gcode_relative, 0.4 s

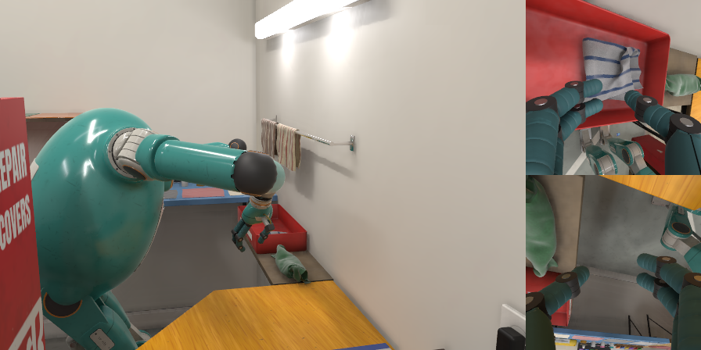R 380 -147 821, -1 45 -89, -99 -15 -7, 50, tips 0 -34 145, 12 33 147, -12 33 147. L 569 211 837, 24 -49 -84, -14 -87 47, 23, tips 0 21 146, 12 -19 147, -12 -19 146. Base. Camera -131 -1457 1276, 38 91 -18, 92 -39 0

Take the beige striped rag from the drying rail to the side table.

T2 G91 G1 X3.5 Y-17.7 Z-0.6 A0.0 B0.1 C-0.8 S23.1
M100 (base) -0.1 4.9 1.5
